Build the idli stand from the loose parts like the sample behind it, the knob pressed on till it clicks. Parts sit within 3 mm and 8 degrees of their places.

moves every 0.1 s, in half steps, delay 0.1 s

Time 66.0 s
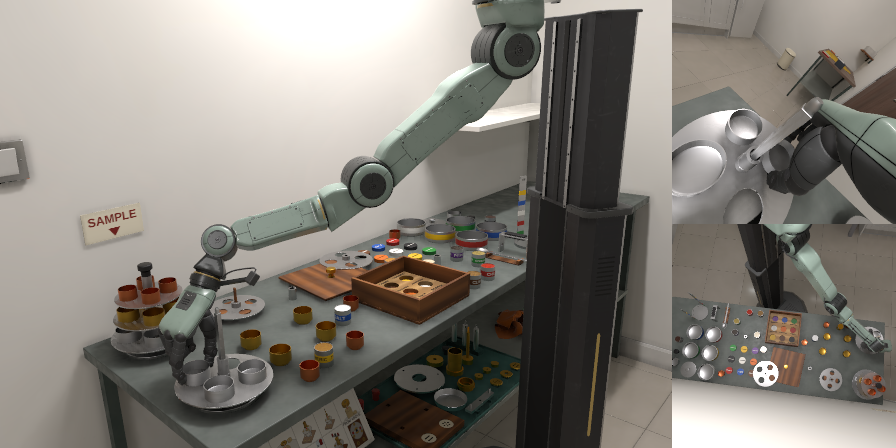C517 R425650505500600500444500417034t520520649i519590650m508554576r486552568e517566551

hold
hold
R500500500
hold
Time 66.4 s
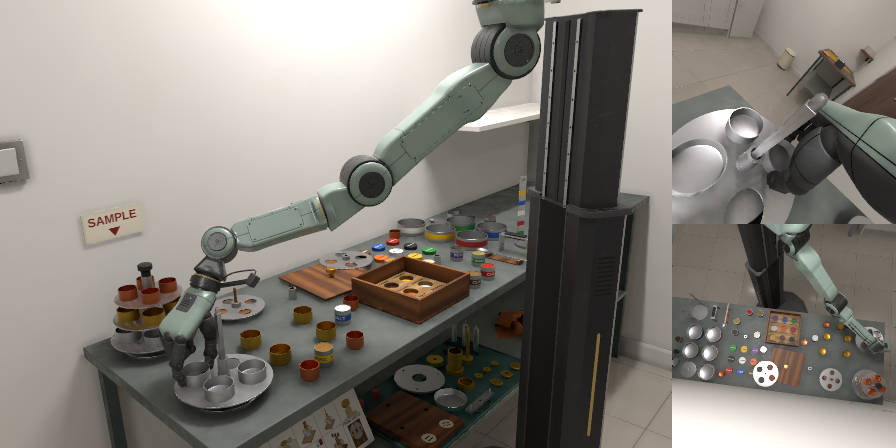C517 R425651505500600500444500417034t520520649i519590650m508554576r486552568e517565551

hold
R498500501499500498500t500508499i501492499
Rt500503500i500497500
R500500500499500498500t500499500i500501500
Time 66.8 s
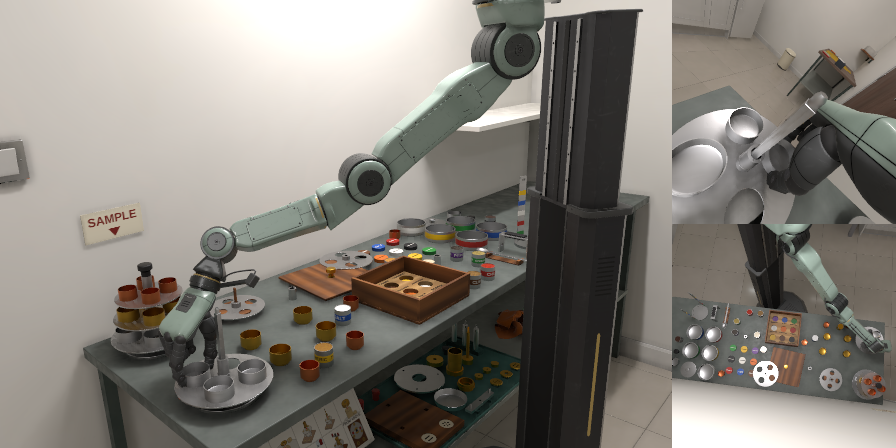C517 R425651505501600500444500417034t520519649i519590650m508554576r486552568e516564551

hold
R500496500t500499500i500501500
R500492500t500499500i500501500
R500476500t500497500i500503500
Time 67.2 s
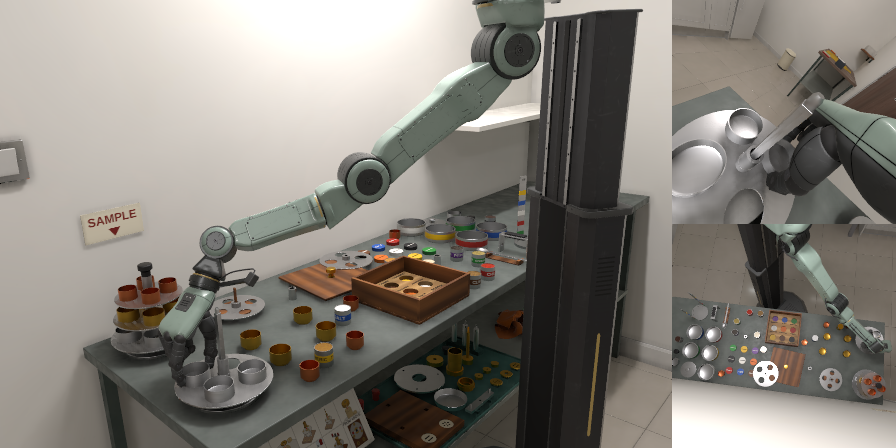C517 R425650505501600499444500417037t520518649i519592650m508554576r486552568e515564551

R501458502500502500500t500494500i500507500m500499504r500499503
R504452512499508498500t500492500i500509500m500498508r500499506
R510456523498514497500t500492500i500509500m500498509r500499506
R512456526498518497500t500495500m500499508r500499506
